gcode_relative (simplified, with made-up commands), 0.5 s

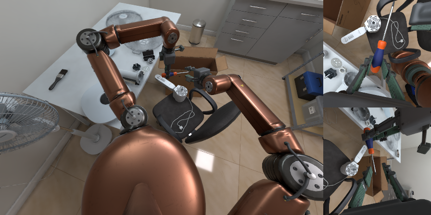R 507 430 994, 11 82 -56, 7 56 83, 38. L 405 517 945, 0 1 -100, -29 -96 -1, 32. Camera 147 56 1517, 18 39 -90, 90 -43 0

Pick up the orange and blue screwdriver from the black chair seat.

T1 G91 G1 X-16.8 Y13.1 Z-5.0
T2 G91 G1 X-4.1 Y5.0 Z8.4 A-0.5 B-0.1 C5.5 S0.3
